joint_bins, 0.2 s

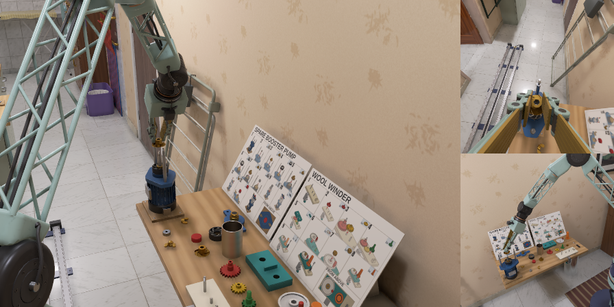R joints -3 38 101 62 25 87, 953 181 310, 43 40 -81, 68 -73 -1, 23. Torso joints 156. Base. Camera -425 -557 913, 87 29 -40, 32 -95 0

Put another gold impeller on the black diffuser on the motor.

127 132 127 133 126 123 23 128 128 128 128
